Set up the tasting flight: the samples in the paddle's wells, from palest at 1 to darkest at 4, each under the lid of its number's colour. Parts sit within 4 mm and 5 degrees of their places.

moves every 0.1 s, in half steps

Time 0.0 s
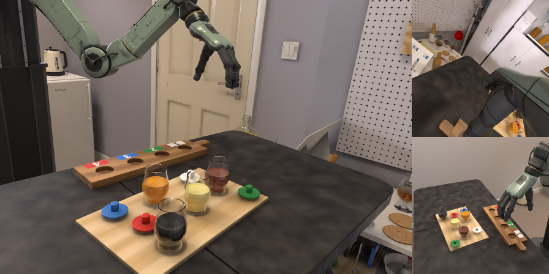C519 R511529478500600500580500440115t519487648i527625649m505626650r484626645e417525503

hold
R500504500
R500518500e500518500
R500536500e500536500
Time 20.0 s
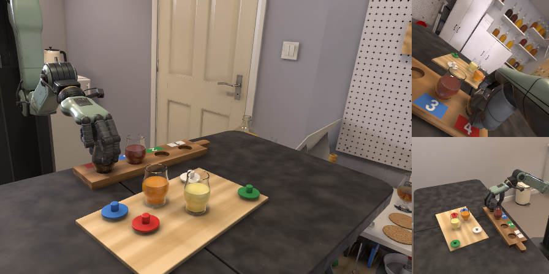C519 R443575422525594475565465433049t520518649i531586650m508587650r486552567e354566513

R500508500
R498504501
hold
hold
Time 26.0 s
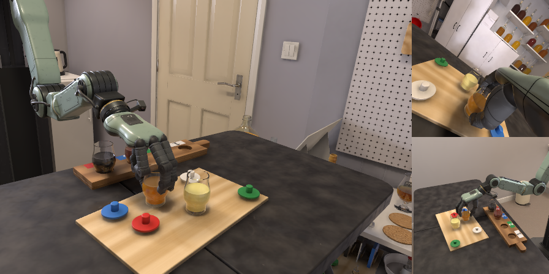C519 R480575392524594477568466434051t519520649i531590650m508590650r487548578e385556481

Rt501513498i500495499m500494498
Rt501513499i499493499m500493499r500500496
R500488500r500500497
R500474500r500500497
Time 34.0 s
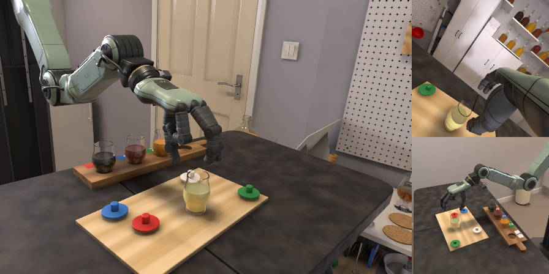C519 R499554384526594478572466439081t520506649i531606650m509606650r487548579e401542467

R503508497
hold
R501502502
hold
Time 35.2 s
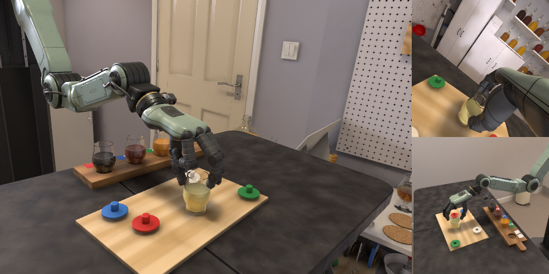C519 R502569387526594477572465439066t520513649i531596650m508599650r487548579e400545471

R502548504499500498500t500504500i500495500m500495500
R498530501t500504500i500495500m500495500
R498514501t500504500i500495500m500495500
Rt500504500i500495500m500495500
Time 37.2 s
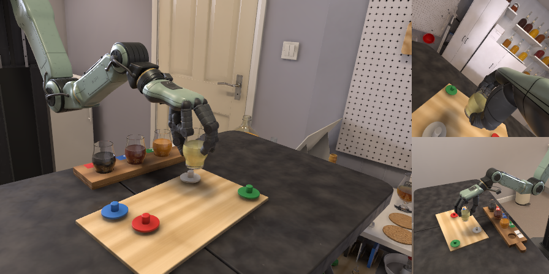C519 R499556406529593478575464445049t519520648i531588650m508588650r487550568e397550479

R484490601501482502500i499493499m500493498r500502499
R485494603503482501500
R486496602503484501500
R485500603501484502500
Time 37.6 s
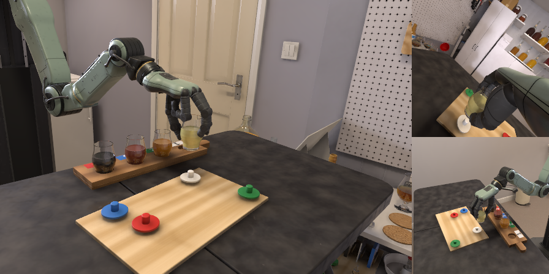C519 R496555429531594482582465454049t519520648i531588650m508588650r487552567e391556488

R485500603500484500500
R485502603502482499500
R486506602503480501500
R487512593503480501500
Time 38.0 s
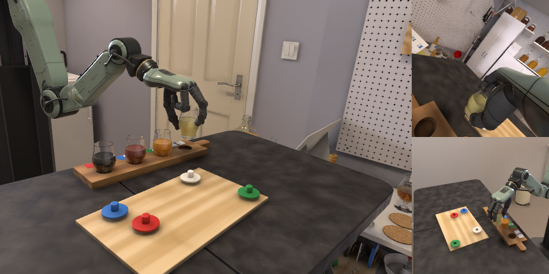C519 R493556452533593486587464466049t519520648i531588650m508588650r487552567e384561497

R487516580503482501500
R489522568501488502500
R492528561
R493538547
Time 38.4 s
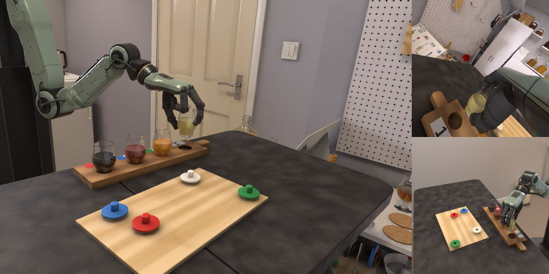C519 R491561466533594489589465471049t519520648i531588650m508588650r487552567e377563504

R494546536502500499500
R497542519
R498530505
R500514500
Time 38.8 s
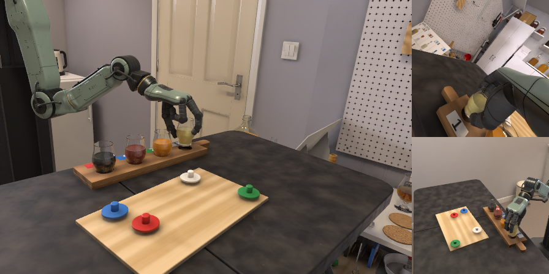C519 R491570470533594489589465471049t519520648i531588650m508588650r487552567e371565507

R500504500
hold
hold
hold
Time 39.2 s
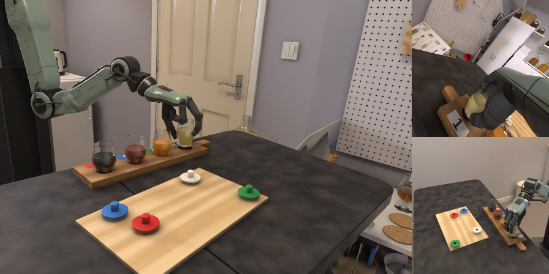C519 R491570470533594489589465471049t519520648i531588650m508588650r487552567e371565507

R500500500
R500504500
R500508500
R500508500
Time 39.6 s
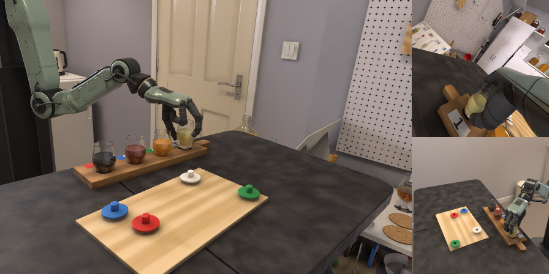C519 R491571470533594489589465471049t519520648i531588650m508588650r487552567e370565507

R498508501
R498508501
R500508500
R500510500
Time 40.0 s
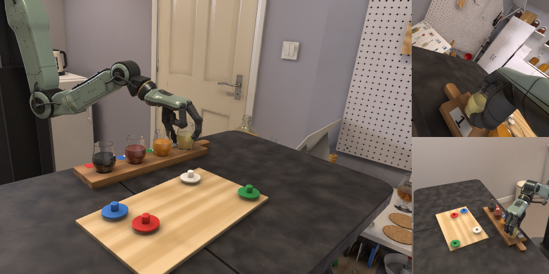C519 R491573470534594489589465471049t519520648i531588650m508588650r487552567e369565507

R498510501
R498508501
R500506500
R500502500
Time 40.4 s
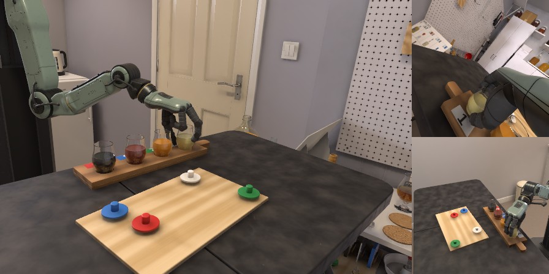C519 R491575470533594489589465471049t519520648i531588650m508588650r487552567e369565508

hold
hold
R500500500500498500500t501507499i500497499m500497499
R500500500500496500500t501500500i500499500m500499500
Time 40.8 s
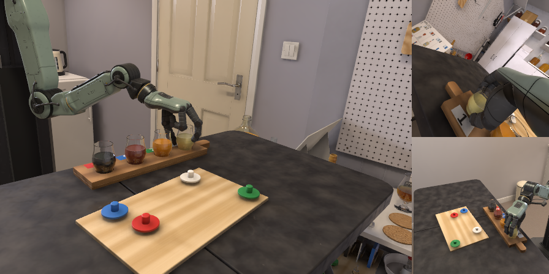C519 R491575470534594490589465472050t519519648i531588650m508588650r487552567e369565508

Rt500499500i500501500m500501500
hold
Rt499500500i500501500m500501500
Rt500499500i500501500m500501500
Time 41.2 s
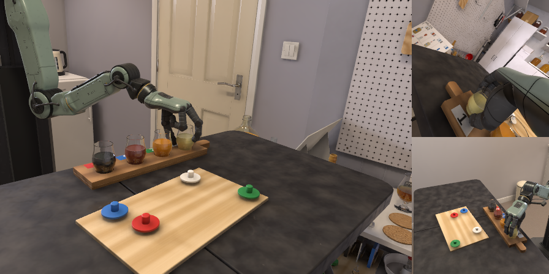C519 R491575470534594490590465473053t519518648i531590650m508590650r487552567e369565508

Rt500495500i500506500m500506500r500500501
Rt500492500i500510500m500512500r500498505
R500496500t500491500i500511500m500513500r500499506
R500484500500502500500t500489500i500510500m500510500r500499506
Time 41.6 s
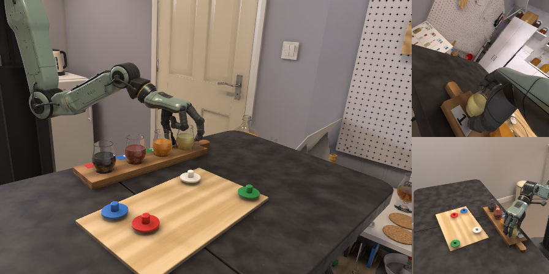C519 R491574470534594490590465473073t519509649i531601650m508603650r487551572e369565507

R500466500500504500500r500499506
R500444500t500498500r500498505
R500426496t500502500r500498504
R502420486
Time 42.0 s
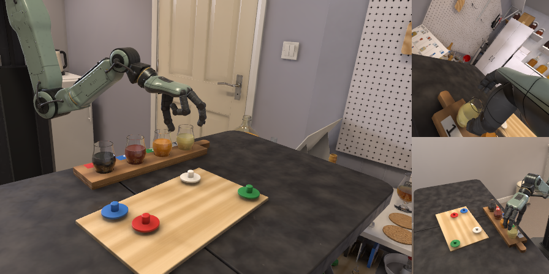C519 R491561469534594489589465471081t519506649i531605650m508606650r487548579e374564506

R504428470
R508442453r500500501
R508458448
R505478458
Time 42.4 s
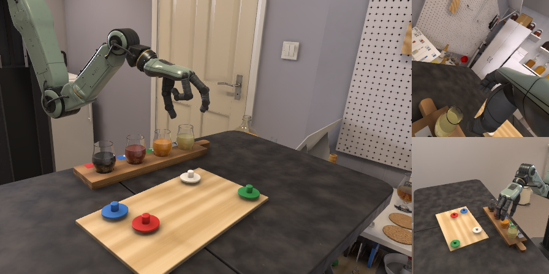C519 R492550460534594489589465471080t519506649i531605650m508606650r487548580e384561499

R502490475
hold
hold
R500502500
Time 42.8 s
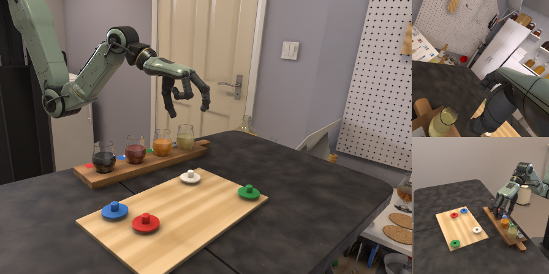C519 R492549458533594489589465471080t519506649i531605650m508606650r487548580e385560497

hold
hold
hold
Rt500498501i498503501m500495499
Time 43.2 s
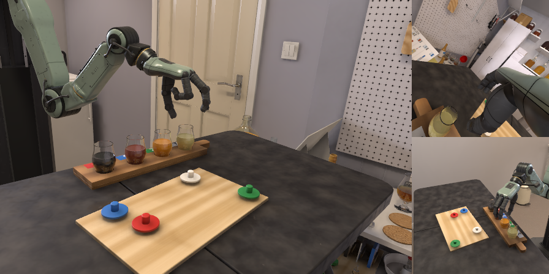C519 R492549457533594489589465471080t519506649i531606650m508606650r487548580e385560498

Rt500493501i495509501m498478490
Rt500486500i493511501m498453466
Rt501484498i493515498m500456448
Rt500489498i493510497
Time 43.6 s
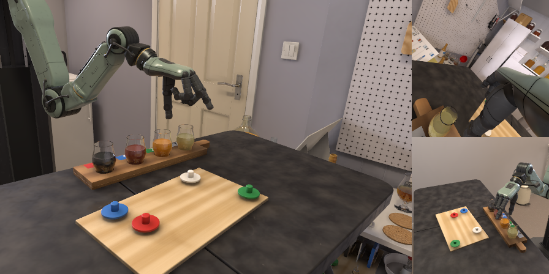C519 R492549457533594489589465471079t520491648i523622650m507555605r487548580e385560498

Ri497506498m500493477
Ri498502499m501498492
Ri499502499m501500495
Rm501500497
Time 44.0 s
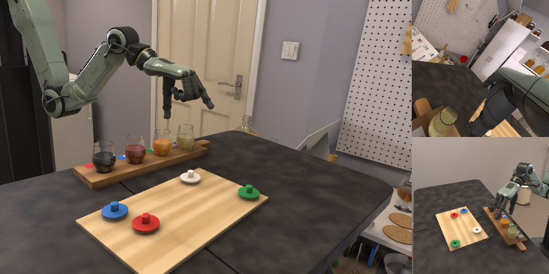C519 R492549457533594489589465471081t519487647i520623649m508553591r487548580e385560498

hold
R501500497t501507501i500497500
R502504486t501510501i500494500
R503510472498498501500t500512501i500493500
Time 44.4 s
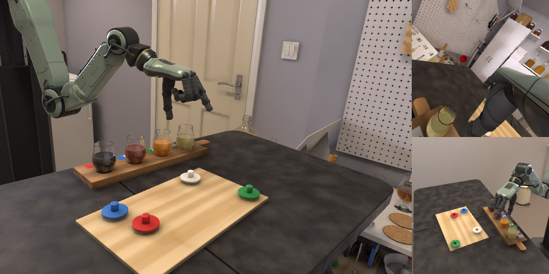C519 R493550455533594489589465471069t520496649i520616651m508552590r487548580e385560497

R505514463494492505500t500510500i500492499
R507518457491486509500t500510500i500491500
R509518457485478511500t500511500i500490500
R509518457482474514500t500511500i500490500
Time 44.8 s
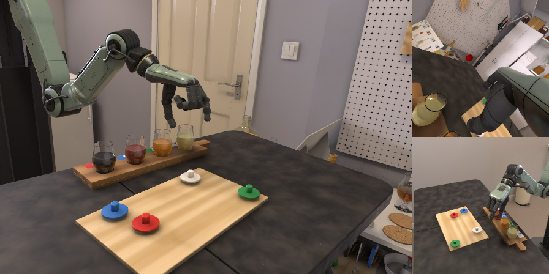C519 R494554446528595485594470487050t520509649i520604650m508552590r487548580e388558492

R509518452481474515500t500511500i500490500
R509522446481472515500t500510500i500490500
R508524444481472517500t500510500i500489500
R509524446481474517500t500509500i500489500
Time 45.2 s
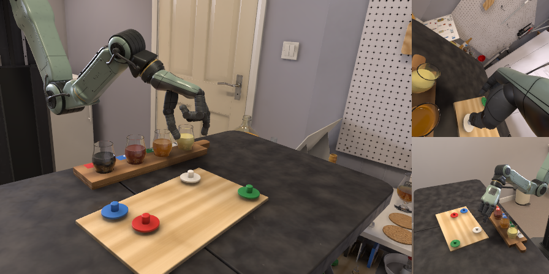C519 R496559434520595476598482511030t520522649i520590650m508552590r487548580e395553484

R508522453481474515500t500509500i501489500
R508520459482474514500t500508500i500495500
R507522457487482510500t500503500i500496500
R505524458492490506500t500499500
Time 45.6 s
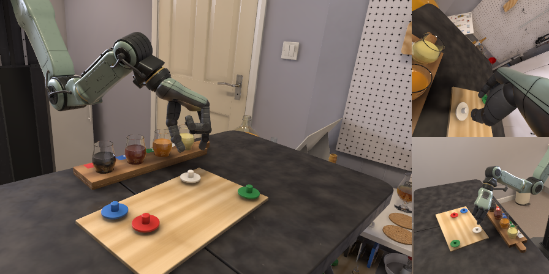C519 R497563425515594468596493528019t520530649i520583650m508552589r487548580e400548477

R502522471t500503499i500494499m500500499r500500499
R502514486t500502500i500499500m499500500r500501500
R500508496m500500501r500501500
Rm500500501r500500501
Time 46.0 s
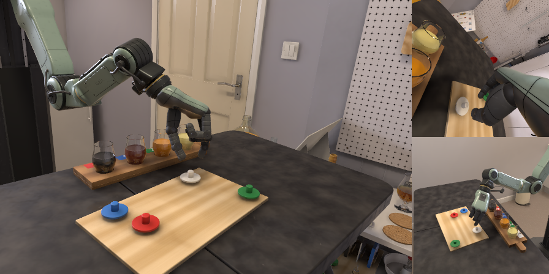C519 R497567420515593467595495529017t520531649i520581650m508552590r487549580e400547475

hold
hold
hold
R500510500t500503500i500497500
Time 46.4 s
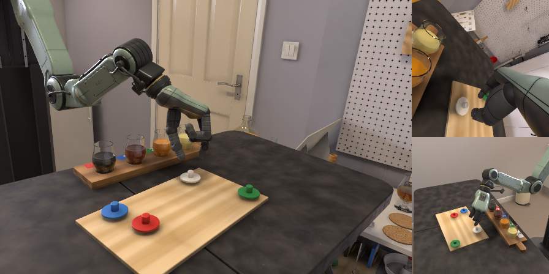C519 R497567420515593467596495529017t520531649i520581650m508552590r487548580e400547476

R501524502t500506500i501494500
R501538502
R500544500t500505500i501494500
R498540501t500505500i500494500
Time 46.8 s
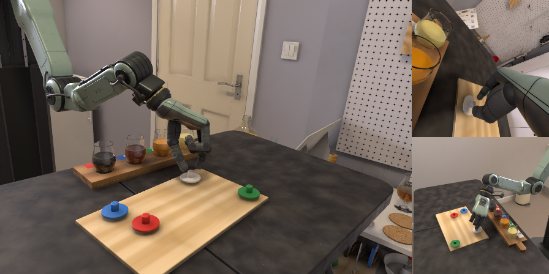C519 R498576420515593467596495529006t520537649i521574650m508552590r487548580e398549477

R498528501t500505500i500494500
R500512500t499505500i500494500
R500504500t500502499i501497499
Rt501505498i501494498m500500498r500500498
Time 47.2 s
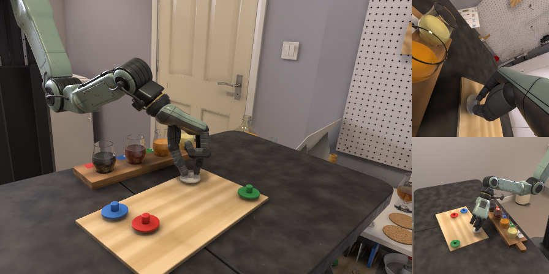C519 R497578421515593467596495529002t519540649i521571651m508552590r487548580e397550478

Rt501507497i501493497m500499496r500500496
Rt501507498
Ri501493498m500500496r500500496
Rm500500496r500500497
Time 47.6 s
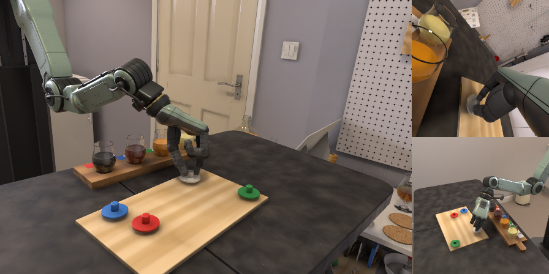C519 R497578420515593467596495529002t519540648i521570650m508552585r487549575e397550478

Rm500500496r500500497
R500500500m500500496r500500497
R499490498
R498476501m500501497r500501497
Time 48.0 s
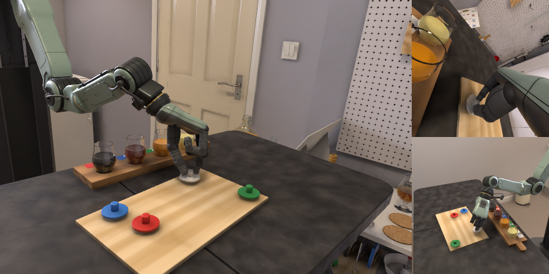C519 R497577420515593467596495529002t520540648i521570650m508552580r487549572e397550478

R498456516
R496442535500498500500
R492442556500494500500m500501499r500502499
R489448575501488502500
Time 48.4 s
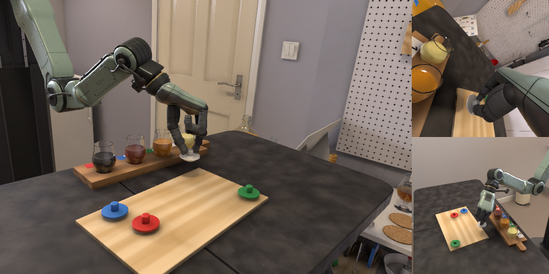C519 R496565430517593467594495532002t520540648i521570650m508553578r487551569e398550479

R488454586501484502500
R487460593503482501500
R486466596503482501500
R485468599501482502500
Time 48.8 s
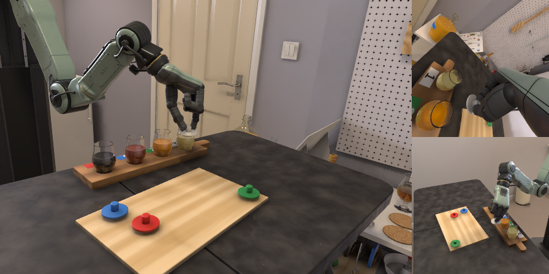C519 R493556450520593470589495544003t520540648i521570650m508554578r487551569e397553486

R487472593501480502500
R489478584503482501500
R489490568503488501500
R490498552
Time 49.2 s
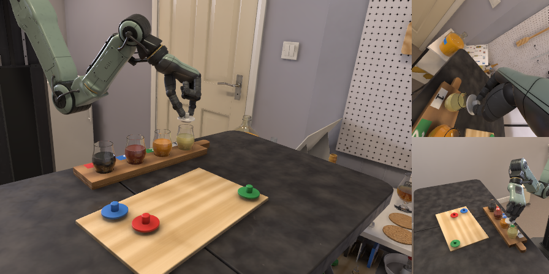C519 R491552467523593472584495554003t520540648i521570650m508554578r487551569e396555491

R496508530
R499516512
hold
hold
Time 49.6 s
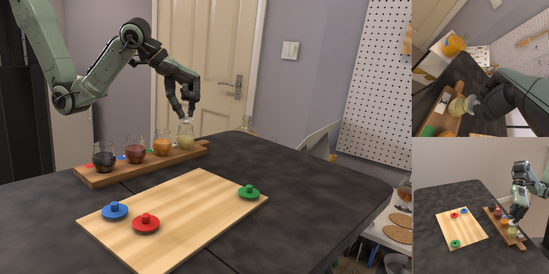C519 R490554470523593473584495554003t520540648i521570650m508554578r487551569e395556494

R500500500
hold
hold
hold
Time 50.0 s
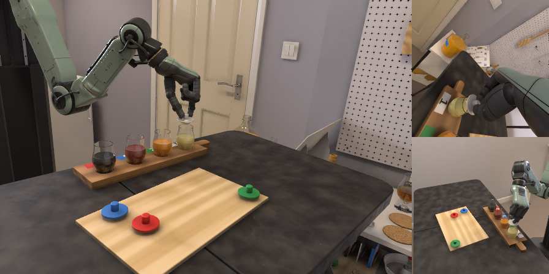C519 R490555470523593473584495554003t520540648i521570650m508554578r487551569e395556494

R503508501
R504516500
R503518501
R501516502
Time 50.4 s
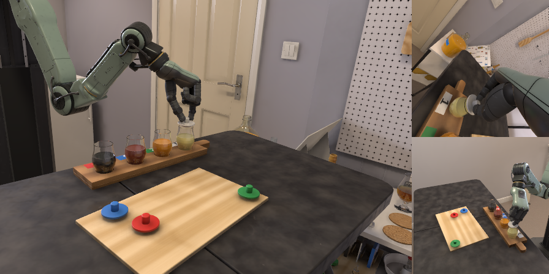C519 R491558470523594473584495554003t520540648i521570650m508554578r487551569e394556494

R500514500
R500512500
R500508500
R500502500
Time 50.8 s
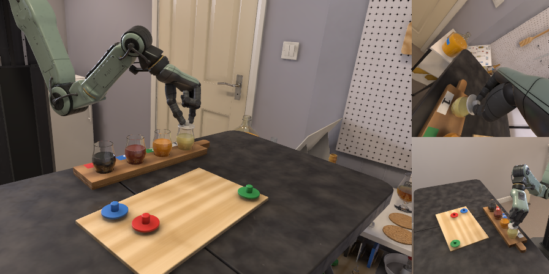C519 R491560470523593473584495554003t520540648i521570650m508554578r487551569e392557495

hold
hold
R500502500500498500500t501503499i501497499
Rt499500500i500500501
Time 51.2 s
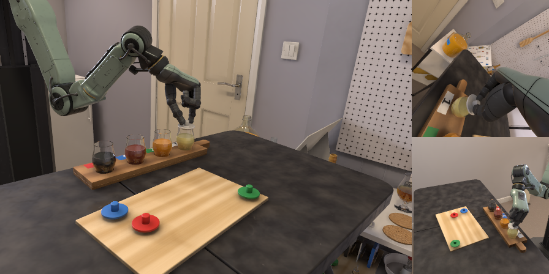C519 R491560470523593473584495554003t519540648i522570650m508554578r487551569e392557495

R500500500500498500500t500499500i500501500
hold
Rt501499500i500501499
Rt501499500
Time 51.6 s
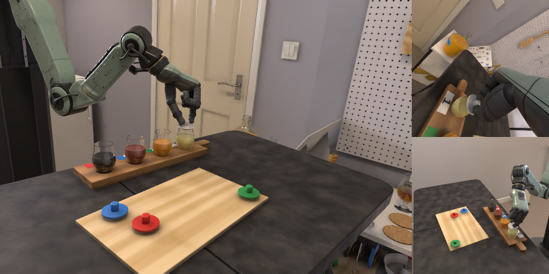C519 R491560470523593473583495555005t519538648i522572650m508554578r487551569e392557495

R499500498t500495500i499505500m500500501
Rt500492500i499509500m500498504r500498505
R500496500m500499504r500498507
R500484500500502500500t500497500i499505500r500498508
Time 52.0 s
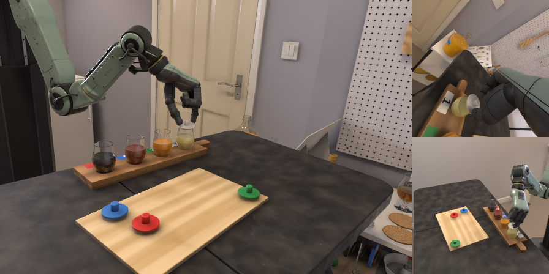C519 R491559470523593473583495555016t519531649i521580650m508552582r487549575e392557495

R505476496m500500503r500499505
R512480484500502500500r500499503
R523488463500502500500m500500503
R538496442500504500500m500500503r500500501
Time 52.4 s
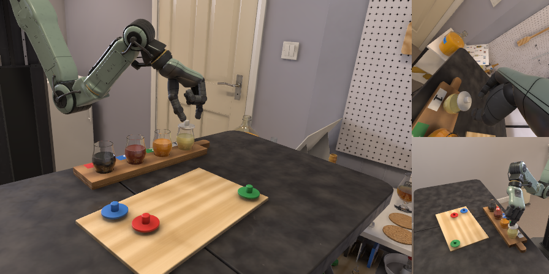C519 R495555465523593473584495553017t519531649i520581650m508552585r487548579e397554492

R549504423500508500500
R562510407497512499500m500500503
R568514397497514497500
R569516395498514496500m500500503
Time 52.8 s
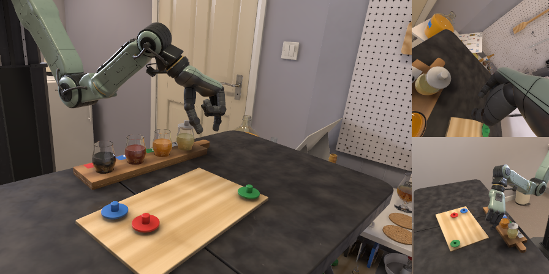C519 R509558443520593470589495546017t519531649i520581650m508552588r487548579e406547482

R566516396498512496500
R563516404497512499500
R559516410497512497500
R554514419497512497500
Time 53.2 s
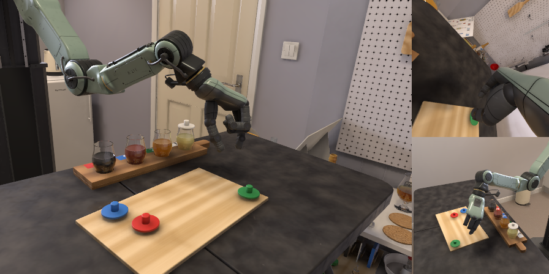C519 R522562422518593468593495537017t519531649i520581650m508552590r487548580e416534472

R548514426497512497500
R542512433497510497500
R537514444
R530512454
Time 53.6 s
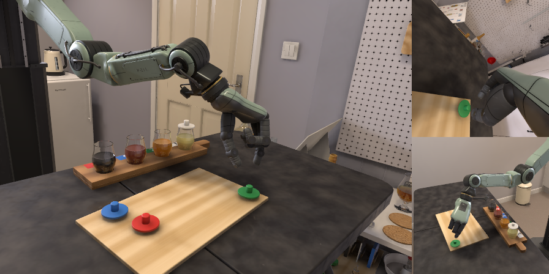C519 R531565409516593467595495532017t519531649i520581650m508552590r487548580e424520464

R519512470
R510512487
R503508497
hold
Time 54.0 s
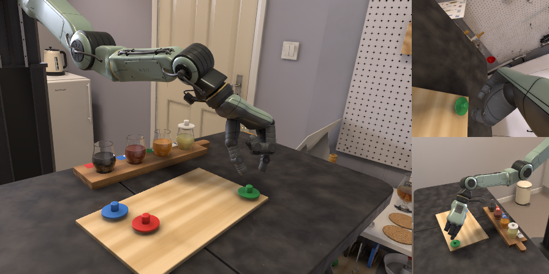C519 R533567405517593466594495532017t519531649i520581650m508552590r487548580e426514461

hold
hold
hold
R498512501t500503500i500496500
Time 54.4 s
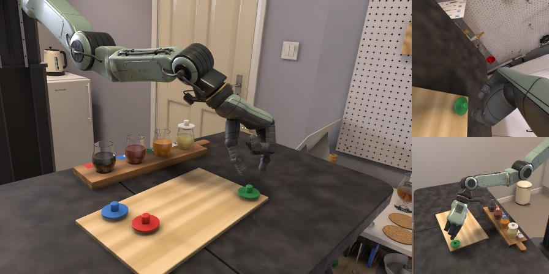C519 R533567405517592466594495532016t519531649i520581650m508552590r487548580e426514461

R498526501t500505500i501494500
R500538500i501494500
R500544500t500504500i501494500
R500540500t500503500i501494500
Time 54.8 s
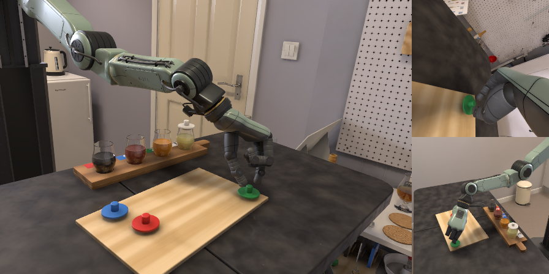C519 R532576405517593466594495532007t520536649i521574650m508552590r487548580e426514461

R500530500t500503500i501494500
R500514500t500504500i501494500
Rt500504500i500496500
Rt500501500i500497499m500500499
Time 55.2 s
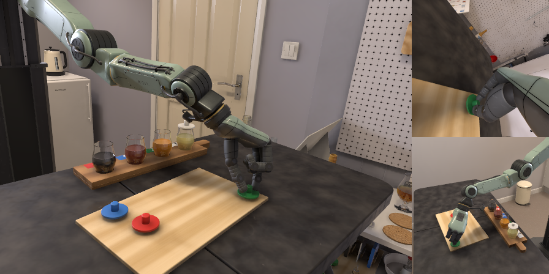C519 R533578406517592466594495532003t519539649i522570651m508552590r487548580e427513460

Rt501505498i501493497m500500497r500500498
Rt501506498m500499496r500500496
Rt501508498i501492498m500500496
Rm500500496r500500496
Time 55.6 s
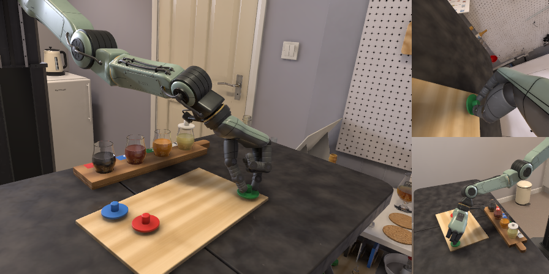C519 R533578405517592466594495532002t519539648i522569650m508552585r487548576e427513461

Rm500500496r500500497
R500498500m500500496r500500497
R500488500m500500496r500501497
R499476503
